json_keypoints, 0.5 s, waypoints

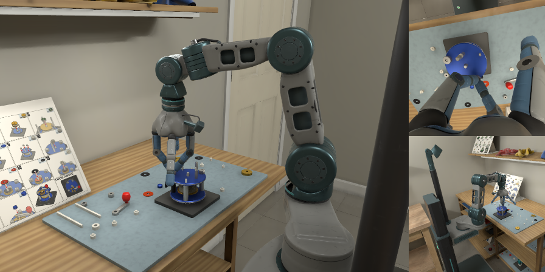R 481 -43 114, 1 0 -100, 80 60 0, 0, tips 0 -8 157, 116 0 145, 0 8 157, -116 0 145. Base. Camera -105 641 507, 55 -77 -32, -81 -58 2
{"arm": {"points": [479.5, -42.2, 234.0, 472.5, -48.7, 114.0, 488.5, -36.7, 114.1], "thumb": [0.0, -8.4, 157.3], "index": [115.6, 0.0, 145.0], "middle": [0.0, 7.9, 157.4], "ring": [-116.2, 0.0, 144.9]}, "base": [0.0, 0.0, 0.000]}

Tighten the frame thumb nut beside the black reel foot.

{"arm": {"points": [479.8, -41.8, 232.8, 472.0, -36.5, 112.8, 488.8, -47.3, 112.9], "thumb": [0.0, 5.0, 149.2], "index": [102.7, 0.0, 153.3], "middle": [0.0, -13.0, 144.1], "ring": [-104.9, 0.0, 152.5]}}
